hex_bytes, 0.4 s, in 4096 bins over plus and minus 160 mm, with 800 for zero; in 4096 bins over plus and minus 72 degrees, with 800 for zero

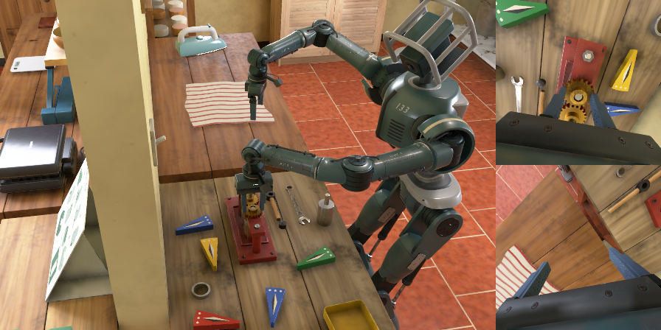R 43 1049 1831, 0 100 0, -24 0 -97, 110. L 26 1122 1340, 0 100 -1, -98 -1 -18, 45. Base. Camera 1269, 0 58 81, 100 -1 0

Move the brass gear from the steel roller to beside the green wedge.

8008008008008008000007FB7FD80A800800800FED800800800
